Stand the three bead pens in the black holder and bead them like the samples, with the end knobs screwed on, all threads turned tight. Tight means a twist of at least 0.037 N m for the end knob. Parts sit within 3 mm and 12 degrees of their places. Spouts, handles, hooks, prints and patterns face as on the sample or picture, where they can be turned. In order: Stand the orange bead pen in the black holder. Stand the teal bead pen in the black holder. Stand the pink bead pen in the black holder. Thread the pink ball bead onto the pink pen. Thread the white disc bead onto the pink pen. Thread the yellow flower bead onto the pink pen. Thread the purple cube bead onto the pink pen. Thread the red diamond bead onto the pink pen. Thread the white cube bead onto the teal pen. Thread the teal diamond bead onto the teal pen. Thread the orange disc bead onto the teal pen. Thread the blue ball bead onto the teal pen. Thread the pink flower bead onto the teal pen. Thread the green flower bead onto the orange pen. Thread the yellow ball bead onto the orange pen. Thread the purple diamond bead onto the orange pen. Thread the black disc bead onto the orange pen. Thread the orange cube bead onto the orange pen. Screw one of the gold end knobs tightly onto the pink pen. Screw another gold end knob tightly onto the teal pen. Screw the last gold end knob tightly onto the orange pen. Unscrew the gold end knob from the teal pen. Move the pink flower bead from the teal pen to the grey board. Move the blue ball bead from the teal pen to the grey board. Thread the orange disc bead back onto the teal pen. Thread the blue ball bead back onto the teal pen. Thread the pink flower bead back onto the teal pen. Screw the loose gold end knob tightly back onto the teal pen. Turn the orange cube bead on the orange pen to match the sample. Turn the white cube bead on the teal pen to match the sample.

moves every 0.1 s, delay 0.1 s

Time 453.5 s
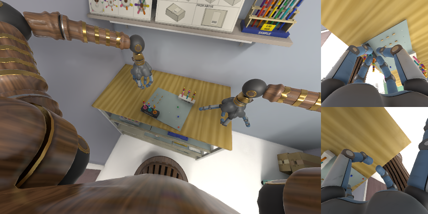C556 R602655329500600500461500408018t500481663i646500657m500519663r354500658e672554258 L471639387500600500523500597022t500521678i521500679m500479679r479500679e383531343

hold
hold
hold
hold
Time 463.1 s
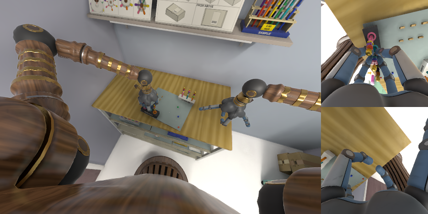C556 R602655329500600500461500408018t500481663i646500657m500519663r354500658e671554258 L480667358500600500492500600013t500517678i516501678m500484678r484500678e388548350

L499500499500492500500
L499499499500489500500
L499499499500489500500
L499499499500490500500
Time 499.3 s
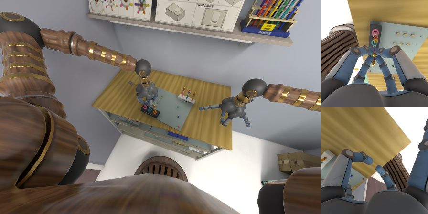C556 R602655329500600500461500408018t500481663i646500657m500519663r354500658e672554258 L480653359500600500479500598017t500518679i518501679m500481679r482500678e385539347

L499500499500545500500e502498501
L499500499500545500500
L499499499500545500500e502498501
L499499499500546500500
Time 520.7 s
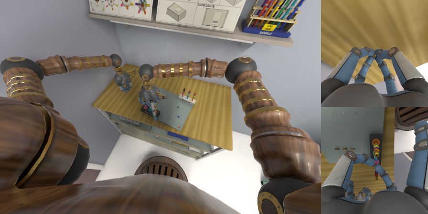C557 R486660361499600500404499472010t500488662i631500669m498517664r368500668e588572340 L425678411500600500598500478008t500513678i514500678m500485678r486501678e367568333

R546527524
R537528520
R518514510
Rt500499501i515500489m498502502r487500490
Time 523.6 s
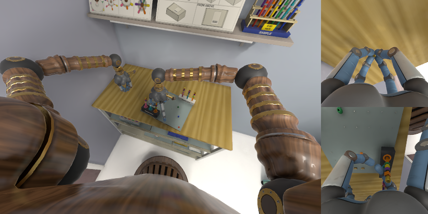C556 R498669364499600500404499471006t500487662i646500658m500513663r354500657e597577337 L425677411500600500598500478008t500513678i514500678m500485679r486500678e366568333

R498499498
Lm500505497r504500498
hold
hold
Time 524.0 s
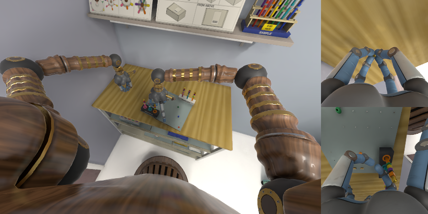C556 R497669364499600500404499471006t500487662i646500658m499513663r354500657e597577337 L425677411500600500598500478008t500513678i514500678m500485678r486500678e366568333

hold
hold
R499499498
Rm497501500
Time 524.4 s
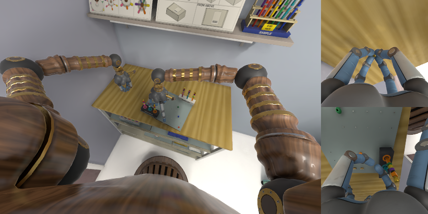C556 R497669364499600500404499471006t500487662i646500658m499513663r354500657e597577337 L425677411500600500598500478008t500513678i514500678m500485678r486500678e366568333

R500500497
R500500496
R500499496m499502501
R500499496
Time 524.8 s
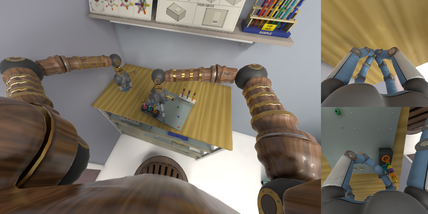C557 R498669363499600500404499472006t500487662i646500658m498513663r354500657e597577337 L425677411500600500598500478008t500513678i514500678m500485678r486500678e366568333

Rm500502501
R500499497m501501500
R501499498
Rm502500500
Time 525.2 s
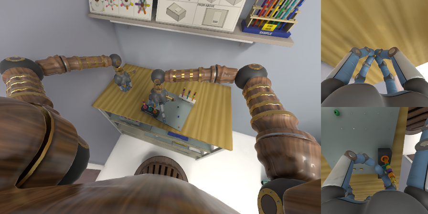C557 R498669362499600500404499472007t500487662i646500658m498514663r354500657e597577337 L425677411500600500598500478008t500513678i514500678m500485678r486500678e366568333

Rm502499500
hold
hold
R502497499
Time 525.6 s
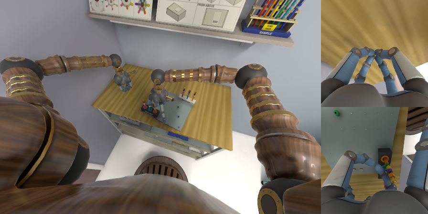C557 R498669362499600500404499472007t500487662i646500658m500513663r354500657e597577337 L425677411500600500598500478008t500513678i514500678m500485678r486500678e366568333

R503495498
R503492499e502495500
R503490500e500493501
R504486501e503492500
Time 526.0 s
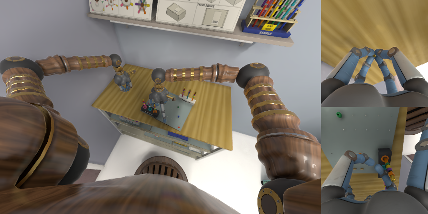C557 R499666362499600500404499472006t500487662i646500658m500513663r354500657e598575337 L425678411500600500598500478008t500513678i514500678m500485678r486500678e366568333

R503483501e503492500
R502478501e500491501
R501475500e501487501
R500473500
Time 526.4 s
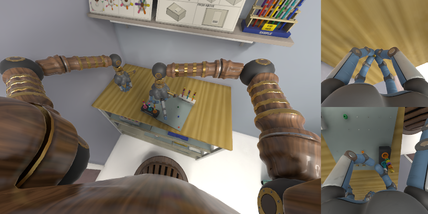C557 R499657363499600500404499472006t500487662i646500658m500513663r354500657e600569337 L425677411500600500598500478008t500513678i514500678m500485678r486500678e366568333

R499473499
R499476498
R499482498
R500490498
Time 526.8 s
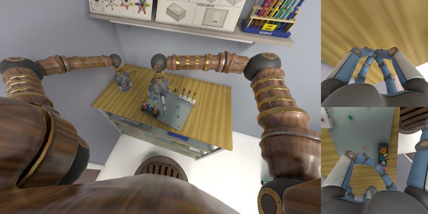C557 R499647363499600500404499472006t500487662i646500658m500513663r354500657e600565337 L425677411500600500598500478008t500513678i514500678m500485678r486500678e366568333

R501496499
hold
hold
R488499496t500497501m500503500e488500504
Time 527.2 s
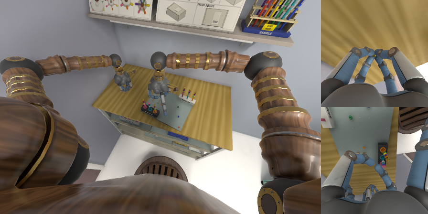C557 R499646363499600500404499472006t500487662i646500658m500513663r354500657e600564337 L425678411500600500598500478008t500513678i514500678m500485678r486500678e366568333

R475500494500501500500t500493501m500507500e475499508
R466502493t500493500
R465505492501502500500m500505500
R474511494 Lm500506497
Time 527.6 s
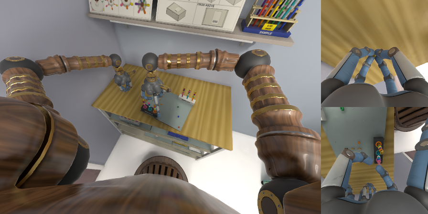C557 R485647360500600500403500474020t500480663i646500658m500519663r354500657e587565340 L425677411500600500598500478008t500513678i514500678m500485678r486500678e366567333

R485516495
R494511497
hold
R501499499500500500500
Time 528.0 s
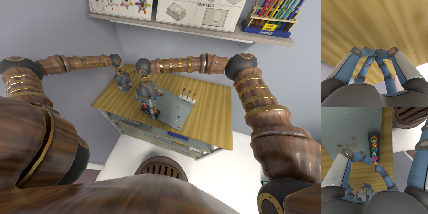C557 R481652360500600500403500474021t500480663i646500658m500520663r354500657e583568341 L425677411500600500598500478008t500513678i514500678m500486678r486500678e366567333

hold
hold
R499503500
R499507502e494502501
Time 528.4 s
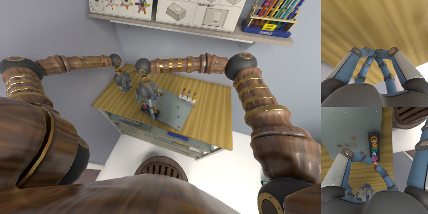C557 R480652360500600500403500474021t500480663i646500658m500520663r354500657e582568341 L425677411500600500598500478008t500513678i514500678m500486678r486500678e366567333

R500511501
R500513499
R500512498
R501509498
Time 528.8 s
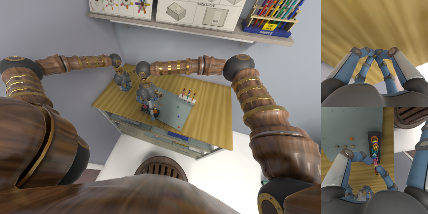C557 R480658360500600500403500474021t500480663i646500658m500520663r354500657e581570341 L425677411500600500598500478008t500513678i514500678m500486678r486500678e366567333

R501505499
R501501499
hold
Rt500502500m500497500
R501500499t500505500m500495500
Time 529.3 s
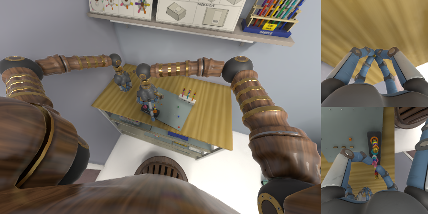C557 R480659360500600500403500474020t500480663i646500658m500520663r354500657e581571341 L425677411500600500598500478008t500513678i514500678m500486678r486500678e366567333

Rm500495500
Rt500505500m500495499
Rt500501499m500498498r501500500
Rt500502499i497500503m500496498r503500503
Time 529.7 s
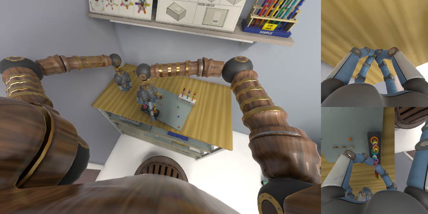C557 R480659360500600500403500474010t500485663i646500658m500515663r354500658e581572341 L425677411500600500598500478008t500513678i514500678m500486678r486500678e366567333

Ri495500504r505500504
Ri494500505r508500506
Ri495500504r506500505
Ri494500505
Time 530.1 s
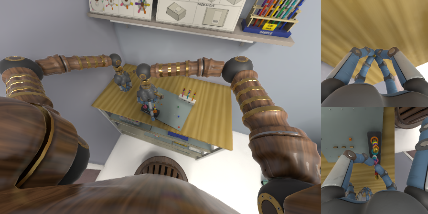C557 R480659360500600500403500474009t500485662i640500662m500514662r365500667e581572341 L425677411500600500598500478008t500513678i514500678m500486678r486500678e366567333

Ri494500504
Ri497500502m500498499r497500498
Rt500501500i502500499m500499500r499500500 Li496500498m499506496r503501498
Rt500499500i505500496m500501500r501500501
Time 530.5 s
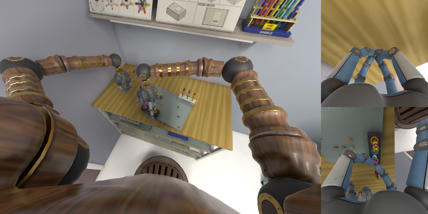C557 R480659360500600500403500474009t500486662i636500666m500514662r364500666e581572341 L425677411500600500598500478008t500513678i514500678m500486678r486500678e366567333

Rt500498500i504500497m500502500
Rt500497500m500503500
hold
Ri503500497m500502500r494500496
R501500499i504500496r492500493
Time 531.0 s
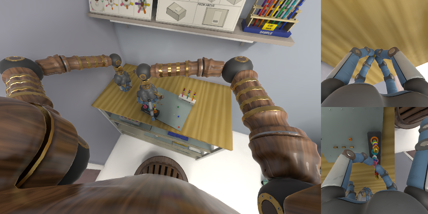C557 R480659360500600500403500474014t500483662i640500663m500516662r365500667e581572341 L425677411500600500598500478008t500513678i514500678m499486678r485501678e366567333

R501501499t500502500i506500495m500498500r489500491
Rt500501500m500499500
Rt500501499i498500502m500497499r496500496
Rt500503500i501500500m500497500r496500496 Lt499495497m501506497r504499498
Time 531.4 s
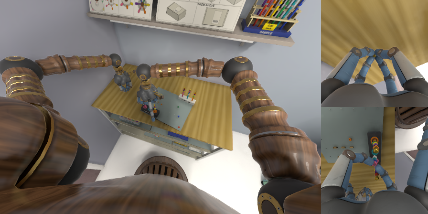C557 R480660360500600500403500474012t500484662i645500658m500516662r357500660e581572341 L425677411500600500598500478008t500513678i514500678m499486678r485501678e366567333

Rt500501500i499500501m500498499r498500498
Rt500501500i496500503r499500499
Rt500502499m500497498r501500500
Ri496500503r502500501
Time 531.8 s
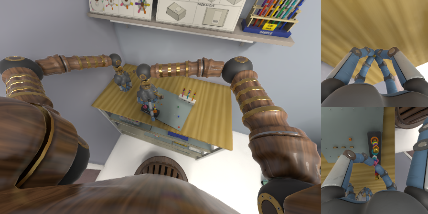C557 R480660361500600500403500474010t500485662i638500664m500514662r361500664e581572341 L425677411500600500598500478007t500513677i514500678m500485678r486500678e366567333

hold
Ri503500498r498500498
Rr496500497
hold
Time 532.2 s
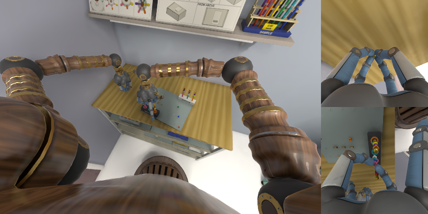C557 R480660361500600500403500474009t500485662i636500666m500514662r367500668e581572341 L425677411500600500598500478007t500513677i514500678m500485678r486500678e366567333

R500498498
R500497498
R501494499
R501491499
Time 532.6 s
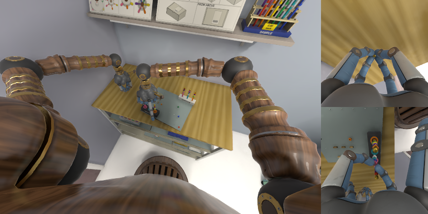C557 R480658360500600500403500474009t500486662i638500665m500514662r364500666e581571341 L425677411500600500598500478007t500513677i514500678m500485678r486500678e366567333

R501489499
R501487498
R501487498e498491501
R503489499
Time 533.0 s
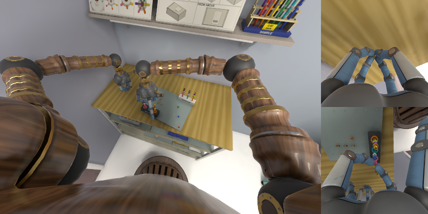C557 R480653360500600500403500474009t500486662i638500665m500514662r364500666e582568341 L425677411500600500598500478007t500513677i514500678m500485678r486500678e366567333

R515493504500502500500
R529499508500504500500
R543510511500506500500
R552521513500507500500e540512488
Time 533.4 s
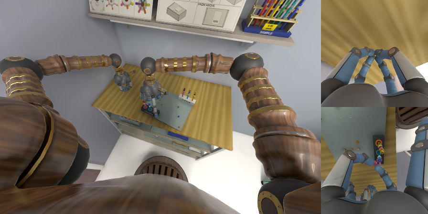C557 R492654364500600500402500480009t500486662i638500665m500514662r364500666e592569339 L425677411500600500598500478007t500513677i514500678m500485678r486500678e367567333

R550533514499508500500e536516487
R543543512500507500500e527521488
R532550508500507500500e516528490
R521551505500506500500e507530492
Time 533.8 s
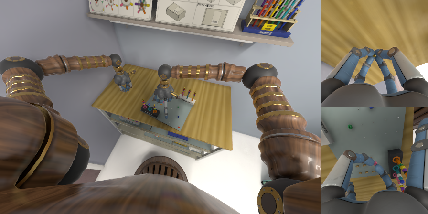C557 R510673370500600499400500491009t500486662i638500665m500514662r364500666e605578334 L425677411500600500598500478007t500513677i514500678m500485678r486500678e366568333

R510543502501504500500e500525495
R504531499e496517498
R501518498
R500508499m500499500r499500499
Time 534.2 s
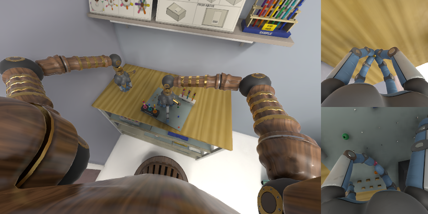C557 R513688370500600499400500495009t500486662i638500665m500514662r364500666e605586332 L425678411500600500598500478007t500513677i514500678m500485678r486500678e366568333

Rt500501500
Rt500499500m500501500r499500500
R501501498t500498500r499500499
Rt500497500m500503500
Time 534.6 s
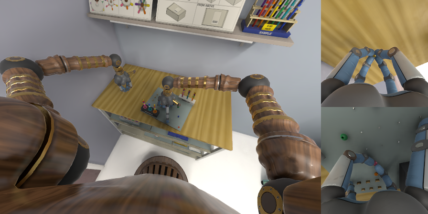C556 R513689371500600500400500495010t500485662i638500665m500514662r364500666e605587332 L425677411500600500598500478007t500513677i514500678m500485678r486500678e366568333

Rt500497500m500503500r502500501
Rt500496500m500504500r501500501
Rr502500502
hold
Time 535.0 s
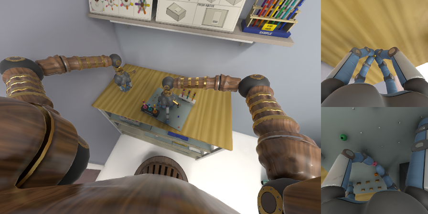C557 R513689370500600500400500495018t500481662i638500665m500518662r364500666e605587332 L425677411500600500598500478007t500513677i514500678m500485678r486500678e366568333

Rr502500501
Rr501500500
hold
Rr497500498
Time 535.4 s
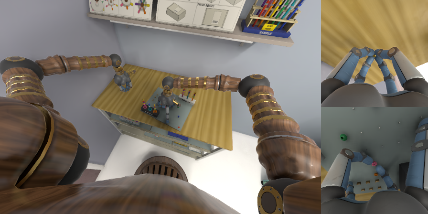C557 R513689370500600500400500495019t500480662i638500665m500519662r364500666e605587332 L425677411500600500598500478007t500513677i514500678m500485678r486500678e366568333

Rr494500496
Rr501500501
R500497499i503500498m500501500r499500499
R501486499i505500495m500501501r497500497
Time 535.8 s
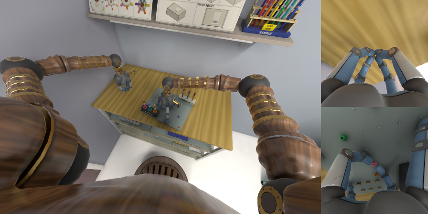C557 R513689370500600500400500495019t500480662i638500664m500519662r364500666e605586332 L425677411500600500598500478007t500513677i514500678m500485678r486500678e366568333

R500473499500499500500i506500495r494500495
R494459498500497500500t500500501i505500495r491500492e499478505
R487450495500495500500i504500497r491500492e493473508
R477448492500494500500r492500493e485474510
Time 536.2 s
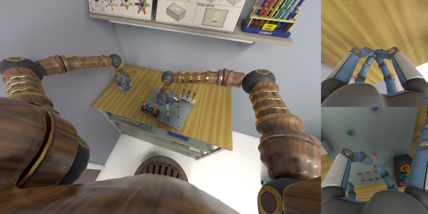C557 R510672370499600500400499491020t500480663i643500661m500520663r360500663e605577334 L425677411500600500598500478007t500513677i514500678m500485678r486500678e366568333

R468453489499494500500i504500496r495500496e476477512
R461459487499493500500i503500497r495500496
R457465486500493500500i503500497
R457476486500494500500i504500496 Lt499496498
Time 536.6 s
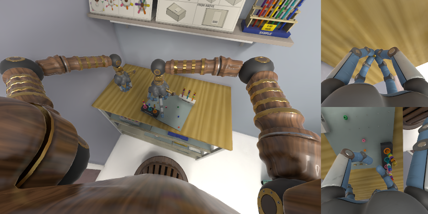C557 R493653365500600500402500480020t500480663i643500660m500520663r355500659e594568339 L425678411500600500598500478007t500513677i514500678m500485678r486500678e366568333

R462487487500495500500e464494509
R474498491500496500500r498500498
R486504494
R495505496
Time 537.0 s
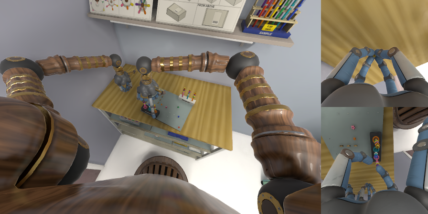C557 R481651361500600500403500475020t500480663i643500660m500520663r356500659e583567341 L425678411500600500598500478008t500513678i514500678m500486678r486500678e367568333

hold
R501499499
hold
R501500499
R501505499
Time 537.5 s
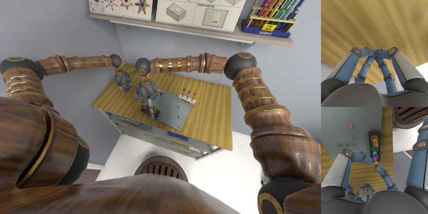C557 R480652361500600500403500475020t500480663i643500660m500520663r356500659e582568341 L425678411500600500598500478008t500513678i514500678m500486678r486500678e366568333

R501511498
R501517498
R501520498
R500519498
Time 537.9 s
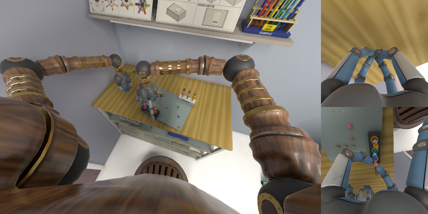C557 R480658360500600499403500475020t500480663i643500660m500520663r356500659e582572341 L425678411500600500598500478008t500513678i514500678m500486678r486500678e366568333

R500515499t500503500i503500497m500497500r498500498e496507500
R501509499t500505500m500495500
R501503499t500505500
Rt500505500m500495500
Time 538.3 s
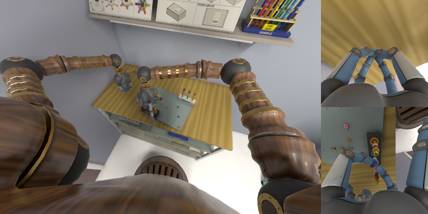C557 R480664360500600500403500475014t500483663i642500661m500517663r357500660e581574341 L425677411500600500598500478008t500513678i514500678m500486678r486500678e366568333

Rt500502498i503500497m500497498r498500498
Ri500501500r501500501
Ri498500501m500497497r503500502
Rt500502499i498500502m500497498r503500502
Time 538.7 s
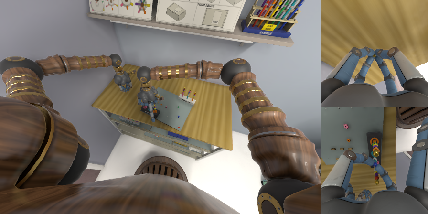C557 R480664360500600500403500475011t500485662i641500662m500515663r358500661e581574341 L425677411500600500598500478008t500513678i514500678m500486678r486500678e366568333

R501497499i499500501r503500502
R501494498i501500499r506500504
R501490498r507500505
R501487499
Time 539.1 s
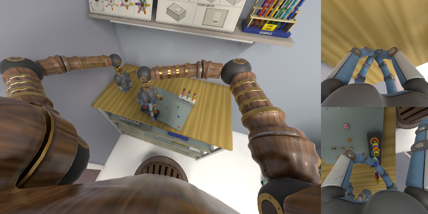C557 R480662360500600500403500475011t500485663i638500665m500515663r363500665e581573341 L425677411500600500598500478008t500513678i514500678m500486678r486500678e366568333

R501484499i498500501
R501482499i496500502r502500501
R501483499 Lt499496498i495501498r504501499
R502486500i496500503e502492500
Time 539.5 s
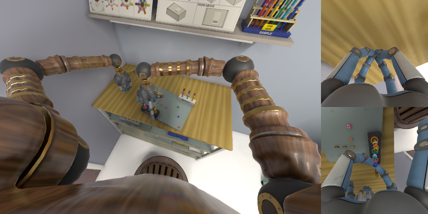C557 R480655360500600500403500475011t500485663i635500666m500515663r368500668e582570341 L425677411500600500598500478008t500513678i514500678m500486678r486500678e366568333

R513493506500502500500e508494499
R525502515500504500500e519501496
R537515523500505501500e525509494
R544527527500506500500
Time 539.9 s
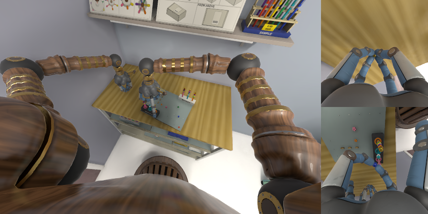C556 R488655366500600500402500479011t500485663i632500668m500515663r368500668e591570340 L425678411500600500598500478008t500513678i513500678m500486678r486501678e367568333

R544537526500507500500
R540542524501506500500e520523491 Lt499496497m500505497
R535545522501505500500e514522492
R530545519501505500500
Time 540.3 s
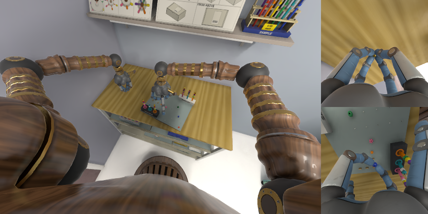C557 R506672377500600499401499488011t500485663i632500669m500515663r368500668e600579335 L425677411500600500598500478008t500513678i513500678m500486678r486501678e366567333

R521539512501504500500
R512529506
R505517501 Lt499496498m501505498r504500497
R501507499
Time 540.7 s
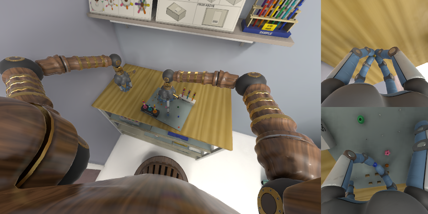C557 R514688383499600499400499492011t500485663i632500669m500515663r368500668e601587333 L425677411500600500598500478008t500513677i513500678m499486678r486501678e366567332

R500502499t500501500m500499500
Rt500499500m500501500
Rt500498500
R500502498t500498499m500502499
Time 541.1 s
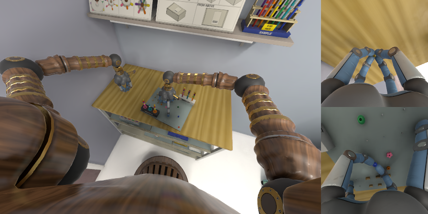C556 R514688383499600500400499492012t500484663i633500668m500516663r368500668e601587333 L425677411500600500598500478008t500513677i513501678m500486678r486501678e366568333

Rt500497500m500503500
Rm500503500
Rt500498500
Ri498500501
